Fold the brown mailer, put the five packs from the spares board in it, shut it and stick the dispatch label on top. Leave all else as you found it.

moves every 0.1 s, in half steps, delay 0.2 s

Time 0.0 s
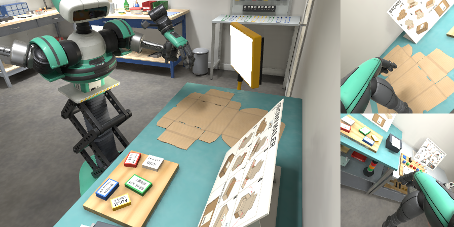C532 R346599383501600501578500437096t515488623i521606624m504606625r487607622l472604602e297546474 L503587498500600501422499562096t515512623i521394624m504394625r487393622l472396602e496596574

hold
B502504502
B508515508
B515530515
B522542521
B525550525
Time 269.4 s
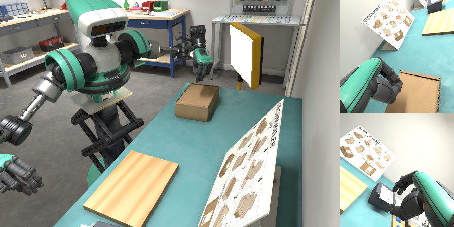C532 R408609346559579483576439478030t515524624i524569625m506570625r490540566l479539559e346619431 L525608502485598491466504594000t515455618i523451625m503456622r490456556l478458550e514606601

R562576466490502472500 Lr500501500l501501501
R572574474492502473500 Lt499504501i500499500m501498501r500502503l501502503
R557558483493502480500 Lt502482493i497509496m500509495r500502504l501502504
R534534491495500487500 Lt505466483i494518491m499517489
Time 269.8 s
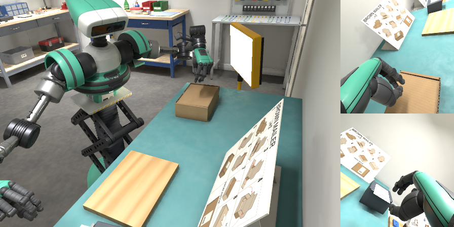C532 R417621338572566479563425481030t515524624i524569625m506570625r490540566l479539559e358626430 L525608502485598491466504594001t514465621i525449626m505450625r490457556l478458550e514606601

Lt506466481i494518490m499517488r500499500l501500500
Lt504478488i496514493m499511492r500499497l500499498
R499500502 Lt502485492i498511495m498508495
Lt500493496i500508497m498504498r500499498l500499498
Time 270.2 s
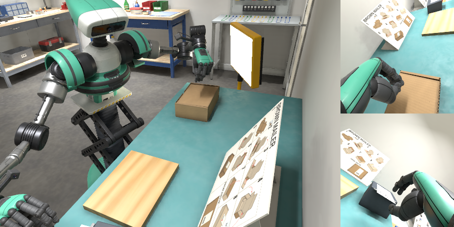C532 R422625337576561478559421483030t515524624i524569625m506570625r490540566l479539559e362627430 L525608502485598491466504594000t516454618i522451625m506455622r490457557l478459552e514606601

Lt498500499i501504499m497500501r500499498l500499498
Lt497509502i500498501m498496503r499499498
Lt498513503i500496501m501494503r499499499
R498500499 Lt498511503r500501502l501501502
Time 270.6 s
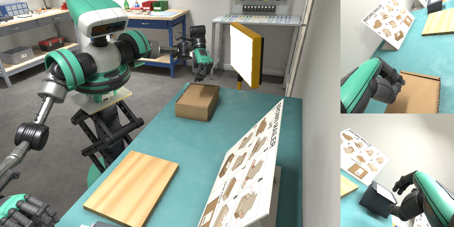C532 R422626337576561478559421483030t515524624i524569625m506570625r490540566l479539559e362628430 L525608502485598491466504594000t515458618i525451625m504454624r490456554l478457549e514606601

Lt500502501i499500500m500499500r500502504l501502504
Lt503480493i497510496m499510494r500502504l501502504
R500498500 Lt505465483i494519491m499517489
Lt505467481i494518490m501516489r500499500l500499500
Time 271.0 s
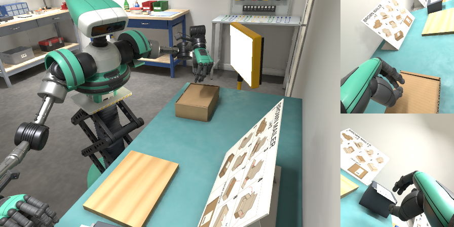C532 R422626337576561478559421483030t515524624i524569625m506570625r490540566l479539559e362627430 L525608502485598491466504594000t515457618i524453624m503455622r490458558l478459553e514606601

R503500499 Lt504478487i495514492m500510493r500499497l500499498
R530518491500500496500 Lt502486492i498511495m499507495
R567538480498498490500 Lt500494496i499507497m499503498r500499498l500499498
R580538480 Lt498502500i499502500m498499501r500499498l500499498
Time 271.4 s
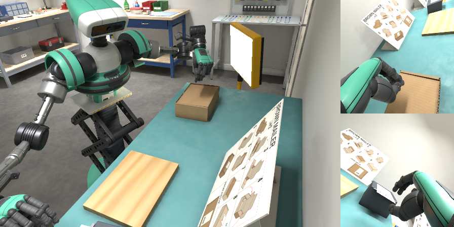C532 R425628336577560478557420483030t515524624i524569625m506570625r490540566l479539559e364627429 L525608502485598491466504594000t517453618i526453624m507456622r490457556l478459551e514606601

R568520483 Lt496509502i499497501m498496503r500499498
R541504489 Lt497513504i500496502m500494504
R525500493 Lt497511503r500501502l501501502
R512500497 Li500498500r500501504l501501503
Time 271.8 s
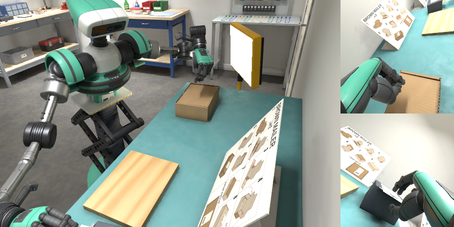C532 R437632332579558478555418484030t515524624i524569625m506570625r490540566l479539559e375623426 L525608502485598491466504594000t514462620i525450626m504452625r490456554l478458550e514606601

Lt501489497i498506498m500505497r500502505l501502504
Lt504472488i495515493m499514491r500501503
Lt506463479i493520489m499519486r499500500l501500500
Lt504474485i494512493m498514490r500499497l500499498
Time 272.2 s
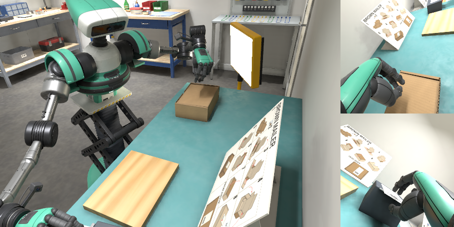C532 R438632332579558478555418484030t515524624i524569625m506570625r490540566l479539559e376622425 L525608502485598491466504594000t514458619i525455624m505453624r490458559l478460554e514606601

Rt500503500i500495500m500496500 Lt502482491i497506497m497510494
Rt500504500m500495500 Lt501490495i499504499m498506497l500499498
Ri500494500 Lt500498498i500501500m497502499r500499498l500499498
Rt500503500i500494500m500495500 Lt498506501i500496502m498498501r500499498
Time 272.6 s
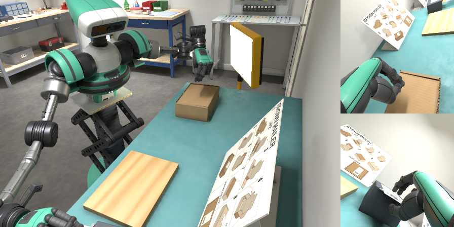C532 R438632332579558478555418484025t515527624i524565626m506566625r490540566l479539559e376622425 L525608502485598491466504594000t515456619i525455624m507453624r490458557l478459551e514606601

Rt500503500i500494500m500495500 Lt499510503i501495502m500496502l500499499
Rt500503500i500494500m500495500 Lr500500501l501501501
Rt500503500i500494500m500495500 Lt500504502i500498501m500499501r500501503l501501503
Rt500504500i500494500m500495500 Lt501494499i498503499m500504498r500501503
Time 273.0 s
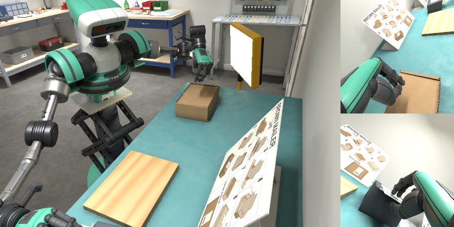C532 R438632332579558478555418484015t515530624i524558626m506560625r490540566l479539559e376622425 L525608502485598491466504594000t513464621i525450626m504450625r490457555l478458550e514606601

Rt500504500m500495500 Lt502490498i498505498m501505497r500500501
Rt500504500i499499499m500495500 Lr499500499l500500499
Rt500504500i499500499m500495500 Lt501497500r499499498
Rt500504500m500500499 Lt500504502i501497501m500499501
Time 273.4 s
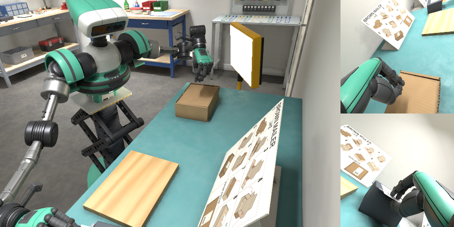C532 R438631332579558477555418484006t515534624i524555626m507555626r490540566l479539559e376622425 L525608502485598491466504594000t514460621i523454624m505452624r490458557l478459552e514606601

Rt500503499i500496499m500498498 Lr500500501l501500501
Rt500506498i499494499m499495498r500500498l500500498 Lr500501502l501501502
Rt501508497i499493498m499493497r500500497 Lt501500500r500501503l501501503
Rt501509497r500500497l501500497 Lt501495498i499500500m500502498
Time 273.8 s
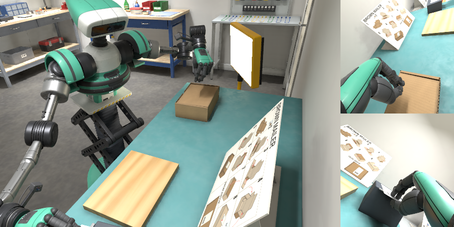C532 R438631332579557477555418484003t515536624i524553626m506555626r490540565l479539558e376622425 L525608502485598491466504594000t514464623i523454624m505451625r490458558l479459553e514606601

R500504500500500500500t501509497r500500497 Lt502492498i499501500m500503498r500500499l500499499
Rm500494497r500500497l501501498 Lr500499498l500499498
Rt501507498i498494498r500500497l500500498 Lt501500500i500499500m501500500r500499497
Rr500500497l500500498 Lt500502501i500499500m501499500r500500499
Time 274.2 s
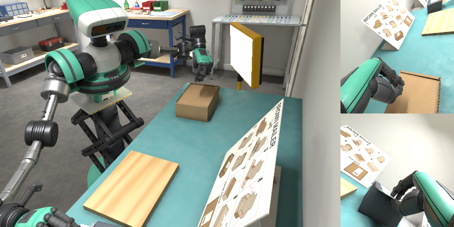C532 R438631332579557477555418484001t515538623i524553625m506554625r490540561l479540555e376622425 L525608502485598491466504594000t515461622i523452625m505452624r490457558l478459552e514606601

Rl500500498 Lt501502501r500501501l500500501
Ri499493497r500501497l500501498 Lr500501502l501501502
Lt501497499i500502499m500502499r500501502
Lt501493498i499504498m499504498r500500501
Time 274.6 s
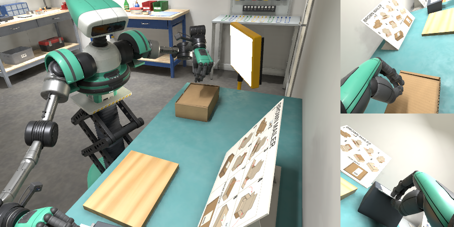C532 R438631332579557477555418484001t515538623i524553626m507554625r490540559l479540553e376622425 L525608502485598491466504594000t515463623i523451625m506451624r490458558l478459553e514606601

Rr500501499l500501499 Lt501493498r500499498l500499499
R500504500e486494496 Lt500500501i499500500m500500501l500499498
Re476490496 Lt500502501i500499501m501499501l500499499
Rr499501499l500501499e474488495 Lr500501501l500500501
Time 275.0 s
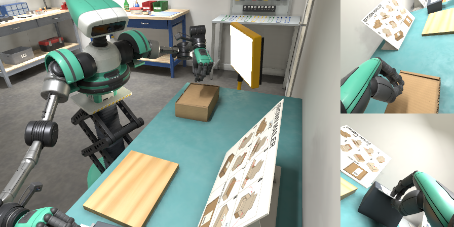C532 R438631332579557477555418484000t515538623i524553625m507554625r490541557l478541552e375622425 L525608502485598491466504594000t515462623i523451625m506452624r490458558l478459552e514606601

Re478488495 Lt500499500i500501500r500501502l500501502
Re478488495 Lt501495498i499504498m499502498
Re478486495 Lt501492497i499504498m499503498r500499499l501500499
R500504500e481486494 Lt501495498r500499497l501499498
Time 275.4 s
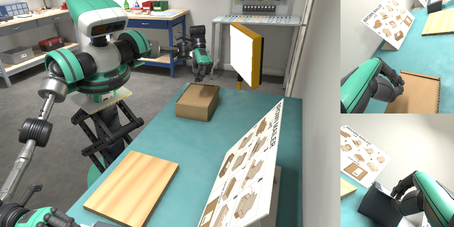C532 R438631332579557477555418484000t515538623i524553625m507554625r490542556l478542551e370619424 L525608502485598491466504594000t515462623i523452625m506452624r490458559l478460554e514606601

R498502499500500500500e484488496 Lt500501501i500499500m500499501r500499498
R493490501498500495500e485500500 Lt500502501r500501500l500500501
R483476504496500490500e482510506 Lr500501502
R467458510495500487500i498492497m499496499r500501500e469516511 Lt500498499i500502499m500501499r500501502l500501502
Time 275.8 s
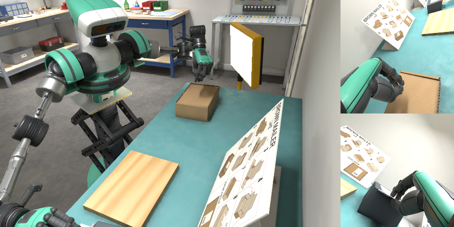C532 R438630332581555477553416485000t515539623i524552625m506552624r490542556l478542551e367617424 L525608502485598491466504594000t515462624i523451625m506452624r490458558l479459553e514606601

R451440514495500485500t501507498i498494498e457516514 Lt501494498i499504499m500503499r500500501
R440428518497500488500e447512517 Lt501493497m500503498r500499499l500500499
R442428523498500488500m500497499e448514519 L499500502t500498500i499502500m500501500r500499497l500499498
R464438539497500492500t501508498e442522530 L503500508t500502501i500500499m500499501r500499498
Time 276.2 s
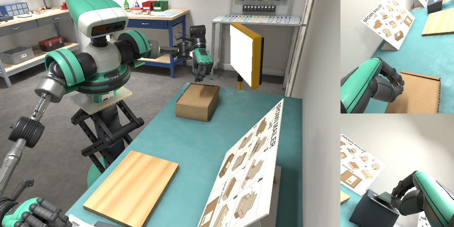C532 R430620334585548476546412487000t515539623i523550624m506551625r490543556l478542551e359620427 L525608502485598491466504594000t515461623i523452625m506453624r490458559l478460554e514606601

R495458559498500495500e449538539 L506502516m500499501r500500501l501500500
R529476580e456550549 L511502526l501501502
R552488593499500497500t501508497i499494498m500496498e463550552 L513500531502502501500t500499499r500501502
R564498601499500497500e466544551 L516500535
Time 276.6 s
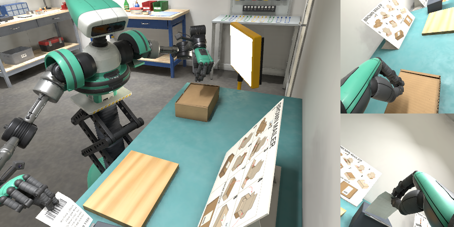C532 R428611345586544475543410488000t515539624i523550625m506552625r490543556l478542551e349627434 L526608505485598491466504594000t515464624i522454624m506452625r490458558l479459553e513605604

R566498602e470534546 L515502532r500501501
R566498602499500497500e472524540 L513502531503500499500
R566498602 L514500534
R568500602500500500500 L514502534
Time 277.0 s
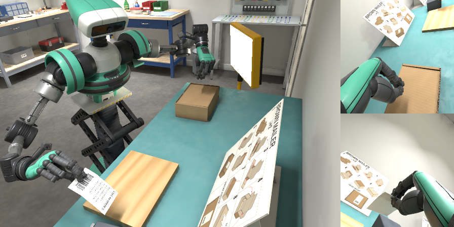C532 R442610368586543474541410487000t515539624i523549625m507551625r490543556l478542551e342634443 L529608512485599492467502594000t514464623i522455624m506452625r490459560l479460554e511603610

R568500602500500500500 L514502534502502501500
R568498602e472482505 L513502531
R566498602499502497500e472466490 L515500532503502499500
R566498602e474446474 L515500532l500500501
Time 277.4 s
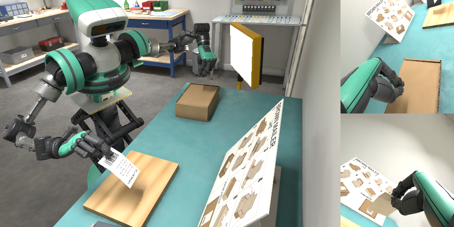C532 R454610385586544473542410487000t515539624i523549625m507551625r490543556l478542551e337633447 L532609518485599493468501595000t514464623i522455624m506452625r490459560l479460554e508599616

R568498602 L514502534
R568496602 L512500533502500501500
R566498602e523432445 L514502534
R563500598498502499500e542472457 L515502532
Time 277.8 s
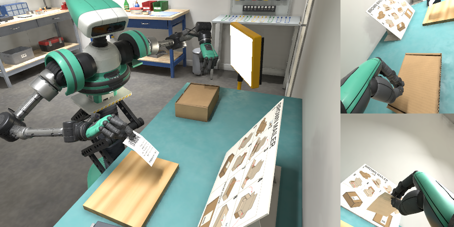C532 R468610408586543472541410487000t515539624i523549625m507551625r490543556l478542551e334619438 L535609526485599495468500595000t514464623i522455624m506452625r490459560l478460555e504594622

R564500596e558518470 L515502532503502499500
R565502599500502500500 L512502533
R566504600502502501500 L512502533
R566502602 L514500534502500501500
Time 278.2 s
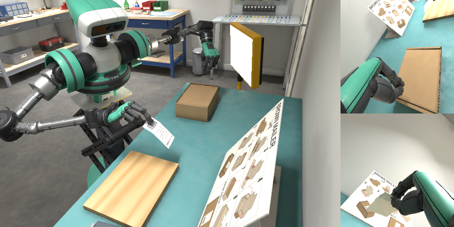C532 R481610428586543470540410486000t515539624i523549625m507551625r490543556l478542551e344620432 L537610532485599496469499595000t514464623i522455624m506452625r490459560l478460555e500587627

R565500603 L514500534
R565500603500500500500 L514502534
R566502602 L514502534
R566502602500502500500e612560543 L515502532503502499500
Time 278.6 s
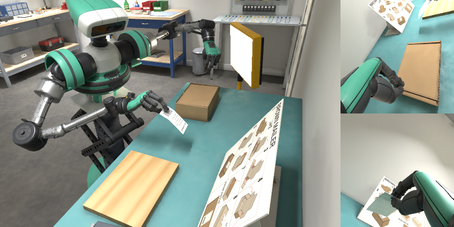C532 R494610448585543470540410486000t515539624i523549625m507551625r490543556l478542551e364633433 L540610539485599497469499595000t514464623i522455624m506452625r490459560l478460555e495579630

R566500602 L515500532
R566498600 L512502533
R565500599 L514502534
R564500601501502498500 L514500534502500501500
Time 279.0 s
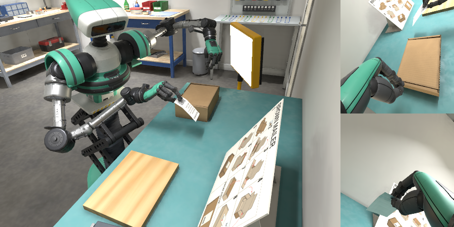C532 R507610468585543469540410486000t515539624i523549625m507551625r490543556l478542551e387643442 L543610545485599498470498595000t514464623i522455624m506452625r490459560l478460555e491575632

R560502604 L512502527504502500500
R546502606t502510497m499497499 L508504508505506498500
R528506609 L506506485506508496500
R510510615 L501506461508510497500
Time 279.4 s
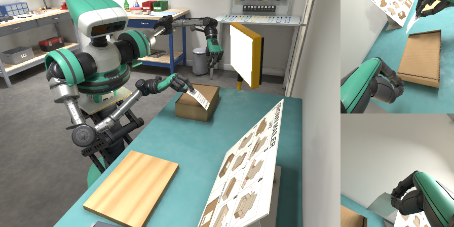C532 R518610489585542468539409485000t515539624i524549625m506552625r490543556l478542551e405647456 L545611549486599500472496596000t514464623i522455624m506452625r490459560l478460555e490574633

R501512616 L499508450509512495500
R498512612e544496555 L500510448509512495500
R499508595e550478530 L501508457507510494500
R498504556e535478508 L501502472
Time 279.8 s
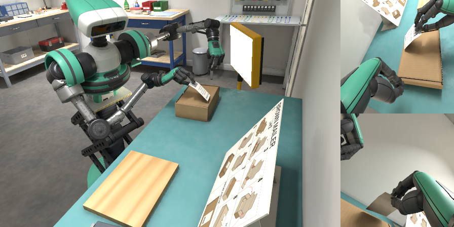C532 R518613509585542468539409485000t515539624i524549625m506552625r490543556l478542551e414648470 L546612541489599506479491597000t514464623i522455624m506452625r490459560l478460555e501589626

R498502521e515490500
R497500501
hold
hold
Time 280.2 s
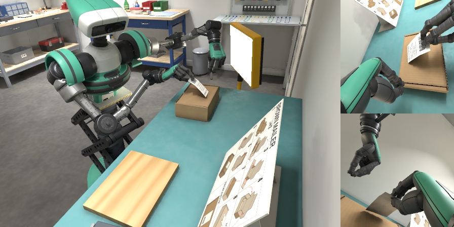C532 R518613517585542468539409485000t515539624i524549625m506552625r490543556l478542551e419645471 L546613538491599508481490598000t514464623i522455624m506452625r490459560l478460555e505596621

hold
hold
R501500498 L498500499
hold
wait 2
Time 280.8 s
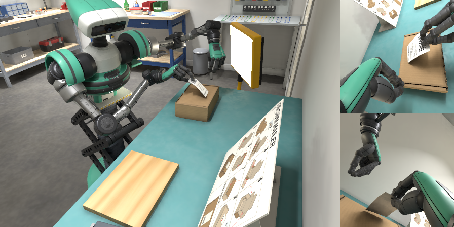C532 R518613517585542468539409485000t515539624i524549625m506552625r490543556l478542551e419645471 L546613538491599508481490598000t514464623i522455624m506452625r490459560l478460555e505596621

R507508499500502500500e504494500
R512516498500504500500e510488496 L499500497
R506524500e512484488 L497504488501502498500
R497530503e509486480 L494510474503504497500
R493528501e506488481 L491516459504506495500
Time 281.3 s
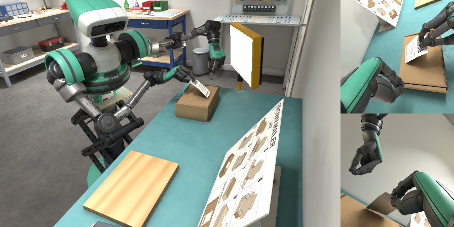C532 R520616516584542467539409485000t515539624i524549625m506552625r490543556l478542551e420643470 L545613537491599509481490598000t514464623i522454624m506452625r490459560l478460555e505596620

R493522501e504490486 L488522447505508493500
R493518501t501509497i498494498e499496493 L486524442505510493500
R492518503e496502498 L486524440505510493500
R493518501 L485524444502508494500
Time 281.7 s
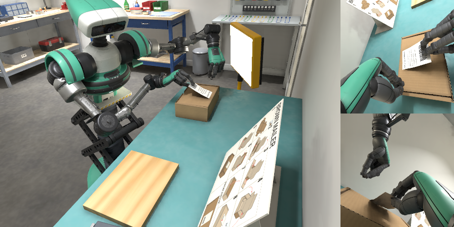C532 R518622517584542467539409485000t515539624i523549625m506552625r490543556l478542551e421642466 L543618526496599513487487598000t514464623i522454624m506452625r490459560l478460555e510603612

R495516502501500503500 L483522447
R495516502 L480520450499504497500
R497516503501500503500 L478520454500504500500
R497516503501500503500 L480522459500504500500
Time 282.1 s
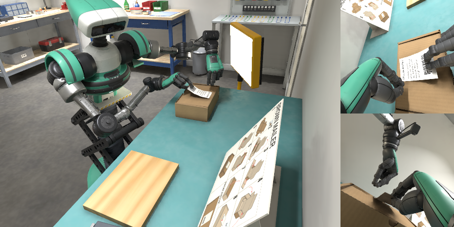C532 R517625517584543467540410484000t515539624i523549625m506552625r490543556l478542551e420643467 L541622517498599514490486599000t514464623i522454624m506452625r490459560l478460555e513608603

R497512501503500503500 L484524465
R497508501501500503500 L490530478
L495530491500502500500
L498520499
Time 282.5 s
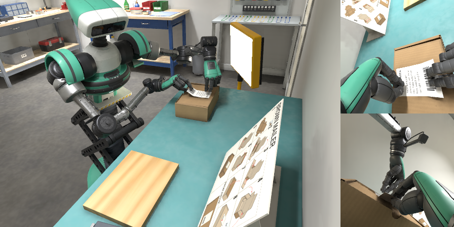C532 R517628517583545467542411483000t515539624i523549625m506552625r490543556l478542551e419644467 L537628510499599514492486599000t514464623i522454624m506452625r490459560l478460555e514611598

R500498500 L495508502
L483506508t501498500
L473506512
L465506516
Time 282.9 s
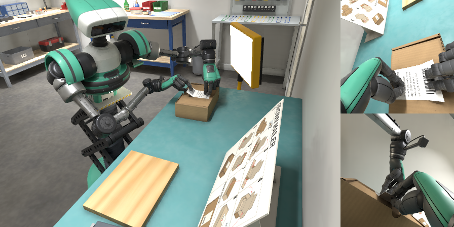C532 R517628517583545467542411484000t515539624i523549625m506551625r490543556l478542551e419644467 L536629510499599514493486599000t514465624i522455624m506453624r490459560l478460555e513612599

L465504516
L466504514
L469504513
L478504510
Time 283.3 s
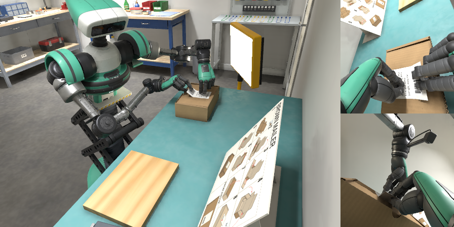C532 R517628517583545467542411483000t515539624i523549625m506551625r490543556l478542551e419644467 L530629513499599514493486599000t514465624i522455624m506453624r490459560l478460555e511611604

hold
hold
hold
hold
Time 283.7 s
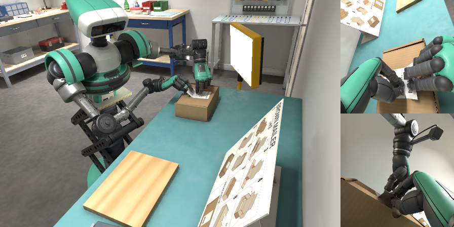C532 R517628517583545467542411483000t515538624i523549625m506551625r490543556l478542551e419644467 L527629514499599514493486599000t514464624i522455624m506453624r490459560l478460555e511610606

hold
R499498502
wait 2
L499506502
L499512502
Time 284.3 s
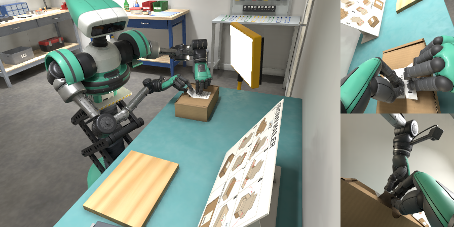C532 R517628517583545467542411483000t515538624i523549625m506551625r490543556l478542551e419644467 L527629514499599514493486599000t514464624i522455624m506453624r490459560l478460555e511610606

L499518502
R499498502 L499522502
L499526502t501496499i501497501m500499501r500500501
Lt502492497i500499500m500500499r499499500l500500499
Rt500510497i498493497m500499500 L498528504t502490497m500501499r499499498l500499498
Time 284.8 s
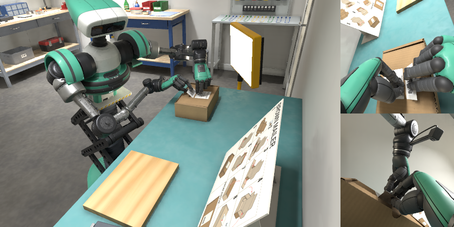C532 R517628517583545467542411484000t515538624i523549625m506551625r490543556l478542551e419644467 L527629513500599513492487599000t514465624i522456623m506454623r490459561l478460555e511610606

hold
Lr500499497l501499498
L501526503l500499498
hold
